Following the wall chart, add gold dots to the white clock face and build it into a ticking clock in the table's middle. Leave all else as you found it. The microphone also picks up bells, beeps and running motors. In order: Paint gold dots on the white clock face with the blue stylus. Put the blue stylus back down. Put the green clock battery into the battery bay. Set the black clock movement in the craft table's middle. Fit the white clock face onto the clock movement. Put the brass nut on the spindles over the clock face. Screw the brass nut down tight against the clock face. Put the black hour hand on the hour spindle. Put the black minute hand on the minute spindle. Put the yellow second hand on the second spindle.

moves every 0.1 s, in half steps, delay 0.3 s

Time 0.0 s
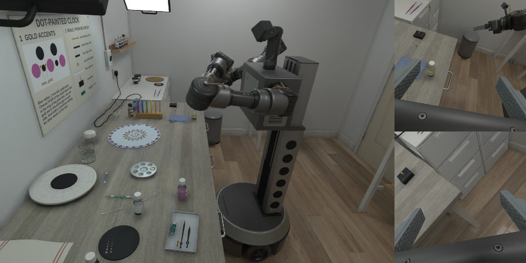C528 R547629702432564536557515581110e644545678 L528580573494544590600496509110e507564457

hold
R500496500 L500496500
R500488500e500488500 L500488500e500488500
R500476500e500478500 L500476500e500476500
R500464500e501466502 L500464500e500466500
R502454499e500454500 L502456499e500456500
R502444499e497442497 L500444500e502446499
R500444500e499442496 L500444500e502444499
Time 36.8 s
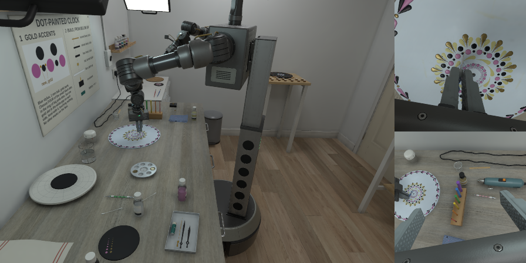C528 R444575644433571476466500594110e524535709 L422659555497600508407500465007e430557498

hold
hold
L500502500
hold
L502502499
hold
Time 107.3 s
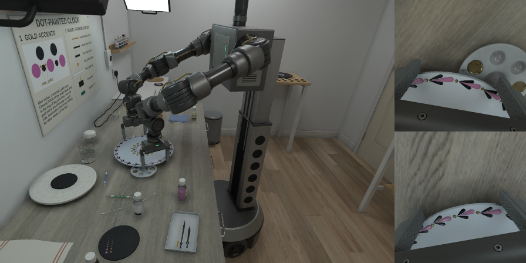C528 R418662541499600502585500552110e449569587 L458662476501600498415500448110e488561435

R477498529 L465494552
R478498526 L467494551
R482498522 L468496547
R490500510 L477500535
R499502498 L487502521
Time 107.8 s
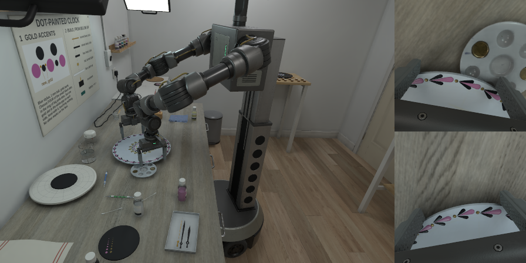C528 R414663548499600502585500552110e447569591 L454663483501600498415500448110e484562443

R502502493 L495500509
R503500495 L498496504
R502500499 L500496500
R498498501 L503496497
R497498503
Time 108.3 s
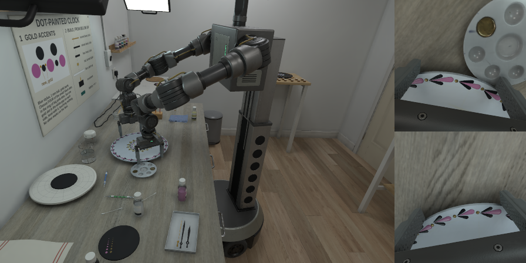C528 R410663553499600501585500552110e447568593 L450664488501600499415500448110e482563448

hold
hold
hold
R496496508 L505496493
R494488515 L507490486
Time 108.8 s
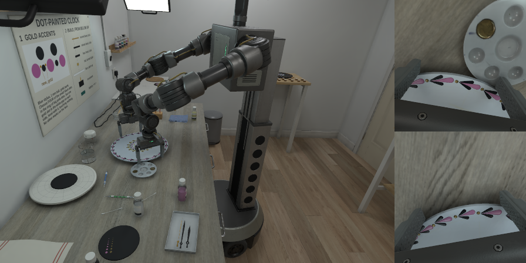C528 R410663553500600500585500552109e447568593 L450663487500600500415500448110e483563446

R500470516 L507470484
R513454513500502500495e481474546 L504452483497504503500
R539442522500506500500 L499432467489522509500
R566438536500510500490e481472596 L494424448481542515500e496430467
R584444552500512500500e483464605 L489422424473554517500e503424459
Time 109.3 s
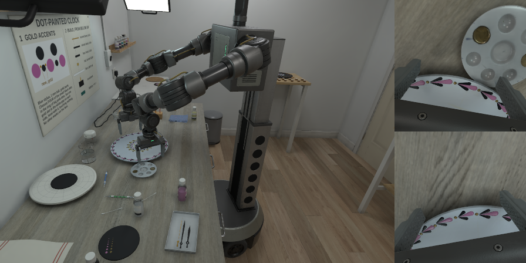C528 R409661555500600500585500552109e445567597 L451661485500600500415500448110e484562443

R588450562500512500495e485452598 L487426409470558517500
R587462574500512497500e488444590 L487434396467558514500
R583468579500512497496e493438586 L487440389465556514500
R580476587500512497500e499440584 L487446389462554511500
R576482593500512497495e509456586 L487446389461554509500
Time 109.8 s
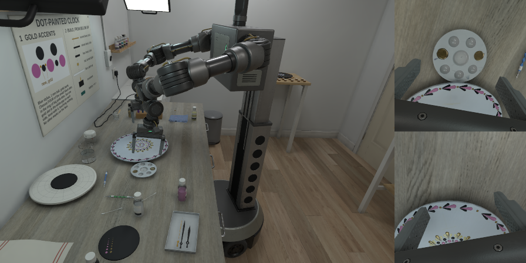C528 R427646566498600500589501545094e441559619 L449641468484597484403481487110e485546434

R573488598500512497500e519476593 L488446388458554506500
R570490598500512497495e528490594 L488448388455552506500
R567492600500512497500 L488452388453548503500
R561494600502512499496 L487452389452546501500
R558498602500512500500 L490458402457540499500e560492453
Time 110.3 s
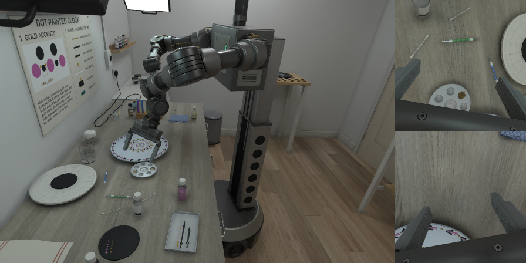C528 R446641589499600500594501535080e442547641 L446627440464587466411478540110e494533421

R557502604500512500495e562496604 L492468421465530498500e555506460
R556504606502512499500e571492605 L496480454479518499500
R551504606502512499495e582490603 L496490483490508500500
R548512608500512500500e595492603 L502502499
R543512612500512500495
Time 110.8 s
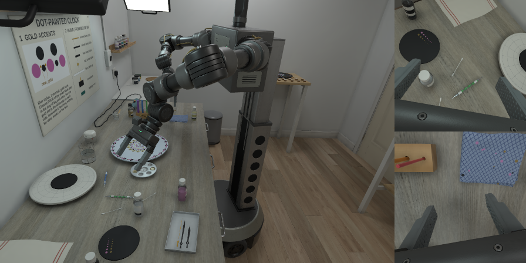C528 R461640614500600500597501525071e454547667 L443617416450572452430499571110e508530409

R539514613500512500500
R533518610500512500495
R525524612500512500500
R512528609500512500495
R487538604500512500500
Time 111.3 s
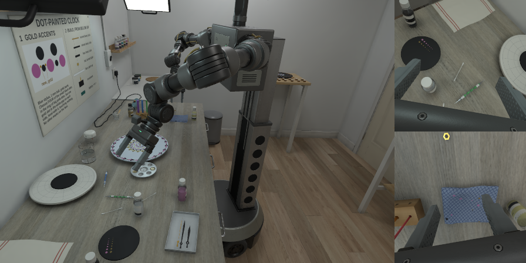C528 R472643642500600500599500515056e478543692 L443617416449571451431500573110e510530408

R464548592500512500500
R460550564500510500500
R472542539500506500500
R488526517
R497510505501502502500
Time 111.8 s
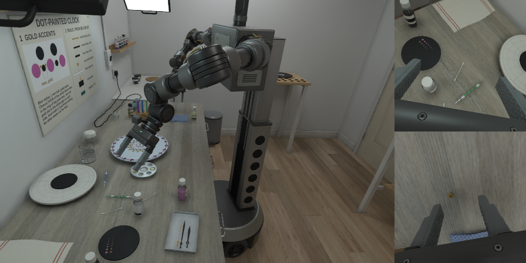C528 R470652667500600500600500504051e497539703 L443617416449571451431500573110e510530408

hold
hold
hold
hold
hold
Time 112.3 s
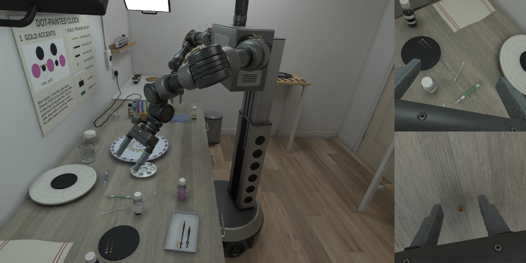C528 R468657671500600500600500502051e495541702 L443617416449571451431500573110e510530408

R498508488500500500488
R495520475500500500471
R494532464
R491536461e454526473
R494536471
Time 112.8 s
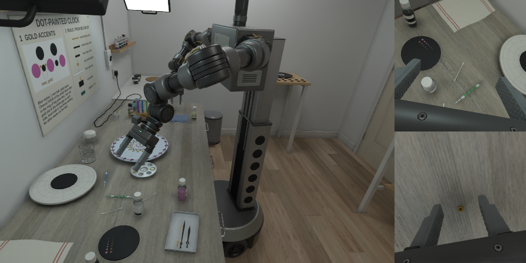C528 R467657670500600500600500502051e495541701 L443617416449571451431500573110e510530408

R496530485500498500500
R502524496
R500516500
R500510500
hold
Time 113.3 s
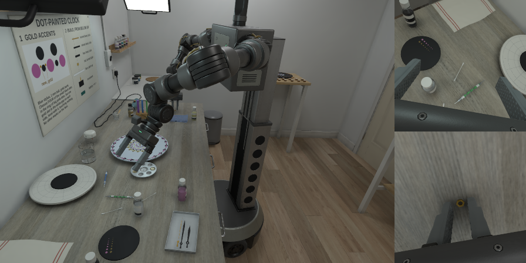C528 R466666663500600500600500502022e486547696 L443617416449571451431500573110e510530408

hold
R500500500500500500478
hold
hold
hold
hold
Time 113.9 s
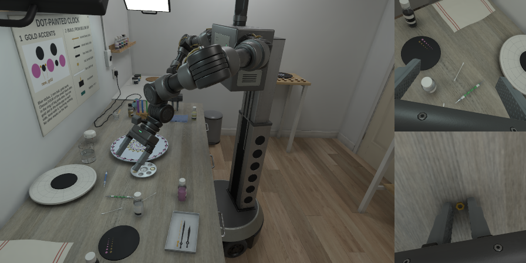C528 R466668663500600500600500503022e485549695 L443617416449571451431500573110e510530408

hold
hold
hold
hold
hold
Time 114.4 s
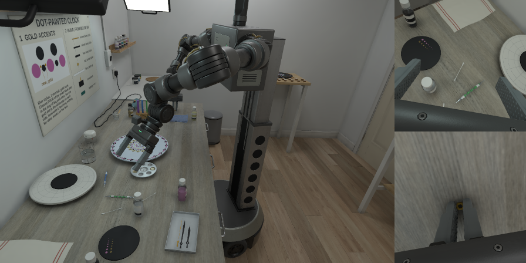C528 R466668663500600500600500503010e485549695 L443617416449571451431500573110e510530408

Le506512495
Le515526493
L500500500e521540488
Le525550487
Le525552490
Le522546492
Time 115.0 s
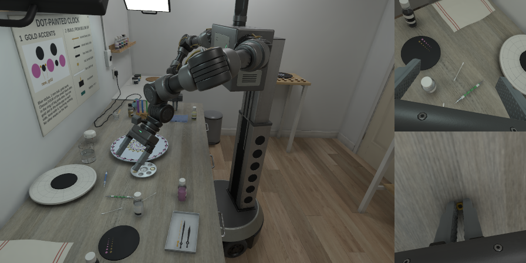C528 R466668663500600500600500503010e485549696 L443617416449571451431500573110e511532407

Le519542495
Le520546496
Le520550499
R500498500 L497502503e514546501
R502486499 L476506515500506500500e498530507
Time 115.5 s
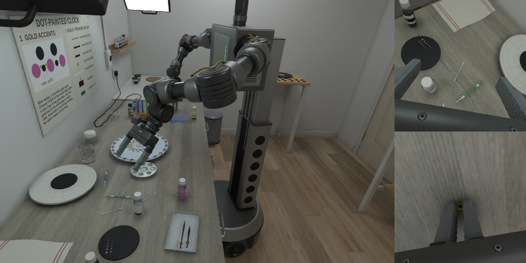C528 R466668663500600500600500503010e485549695 L443617416449571451431500573110e517544405

R499470496500498500500 L453512534502514499500e481522518
R496450485500480500500 L440520562503522497500e466516525
R492436475500460500500 L443530585502526496500
R489424462500442500500 L463534606502528496500
R486422452500434500500 L485538614503528497500
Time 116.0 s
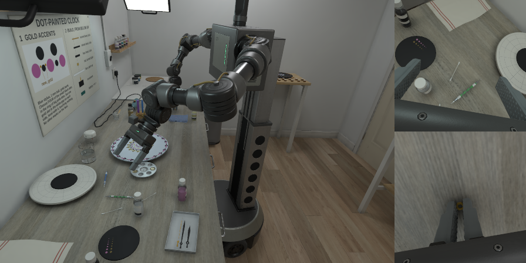C528 R466665662500600500600500503010e486547696 L439618419447571454434500575110e518553407

R484430440500430500500 L504538618502526499500
R481442427502428499500 L514538618502526499500
R480454416502428499500e429494458 L523538619502526499500
R475462409500428497500 L527538615502526499500
R475470407499430498500 L533540613502526499500e480530529
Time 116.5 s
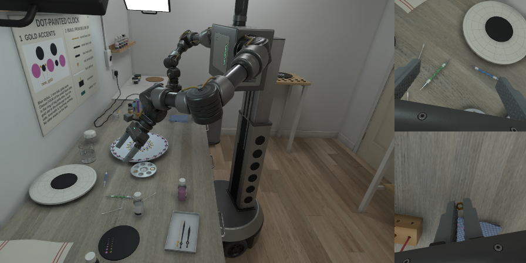C528 R463647652499600500588501548010e486541697 L431626444441574468453501588110e508560415

R475476404500430500500 L536538610501528502500
R475482404500430500500 L541538609501526502500
R475486401500430500500 L547540607501526502500
R474488399500428500500 L552542607501526502500
R473492401500428500500 L557542604501528502500
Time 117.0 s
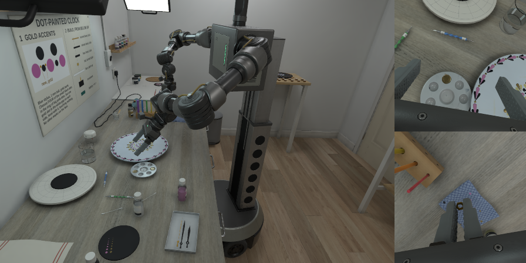C528 R457638630500600500543500590010e467541683 L438636473435574482474500597110e503568423

R474496402500430500500e440496405 L561542600503528503500
R476498405500434500500 L564542590501526504500
R482500432498450501500 L550532560500518503500
R487500456497468500500 L536522535498512501500
R493500472500478500500 L528514518500508500500
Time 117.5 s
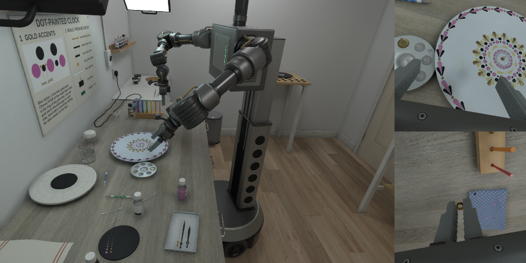C528 R451636605500600500482500598010e449541660 L452647499432573498497499600110e495571433

R494500474500482500500 L527514520501508502500e476496540
R493500472500482500500 L527516520501508502500e508538516
R493500472500482500500 L525516518501506502500e537572495
R493500469500478500500 L524514514501506502500e550584492
R489502452500464500500 L524526514500506503500e545580507
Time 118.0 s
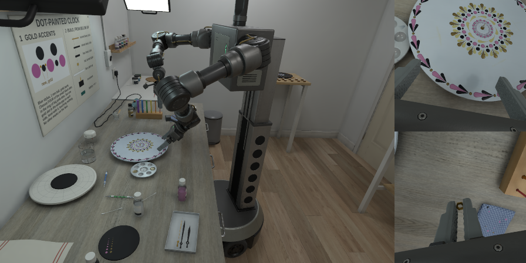C528 R448636593500600500453500588010e443541647 L461652510431572506509500600110e481563449

R480504426500446500500 L527542517500508503500e539574519
R474508405498434501500 L518548516500506503500e539562512
R474510399500430500500 L509544505e543550496
R475512401500428500500 L500526497e532528489
R475512401500428500500
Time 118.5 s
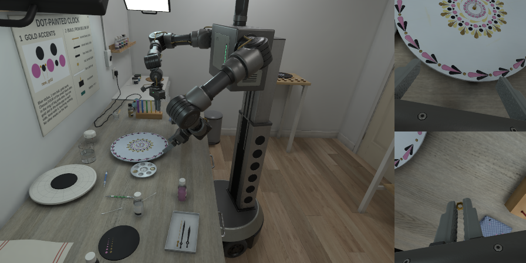C528 R445636582500600500430500572010e439542636 L468659514431571510515500599110e492582449

R475514404498430501500
R474518405498430501500
R474520405498428501500
R475522404498428501500
R476528408500430500500
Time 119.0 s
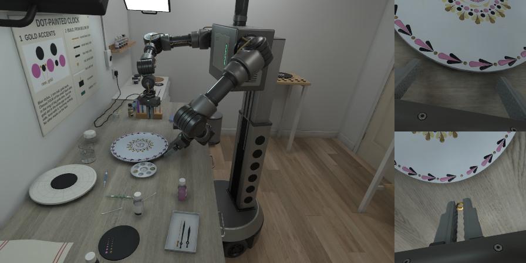C528 R438639557500600501402500518010e437542611 L469665514430571511516500599110e498589448

R477538413500430500500
R478544417498428501500
R478546423498430501500
R485542445498450501500
R493536469498474501500
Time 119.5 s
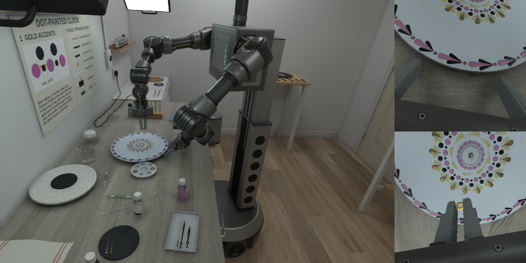C528 R432646534501600501409501458010e442545584 L469665514430571511516500599110e498589448

R496524493
hold
R498500501500500500500
hold
hold
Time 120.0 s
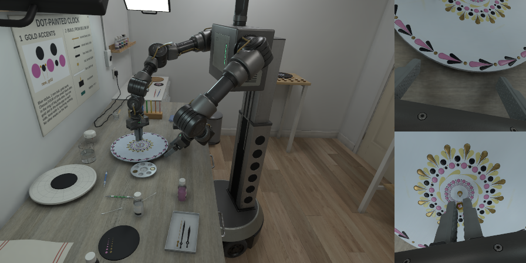C528 R429656522500600500430500429010e451551568 L469665514430571511516500599110e498589448

R502502499500492500500
R503504497500482500500
R503504497500472500500
R505504496500468500500
R505504493500466500500
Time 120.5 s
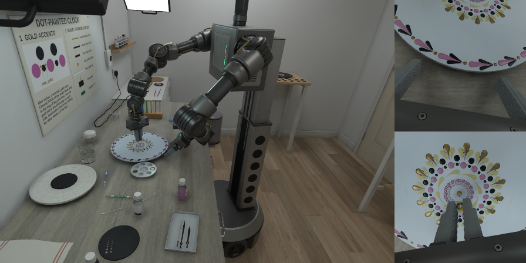C528 R429656522500600500431500427010e451551568 L469665514430571511516500599110e498589448

R505504493500464500500
R503506495500468500500
R505508496500474500500
R503512497500484500500
R502512499
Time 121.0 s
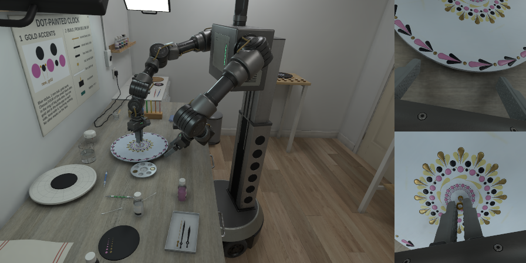C528 R430657520500600500453500412010e452551566 L469665514430571511516500599110e498589448

R498514501
R498512501
R501510502
R502506499
R500504500
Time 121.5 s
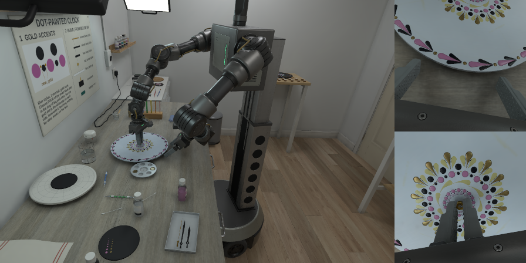C528 R430660520500600500465500406010e454552564 L469665514430571511516500599110e498589448

hold
hold
R500504500
R500506500500508500500
R500506500500546500500
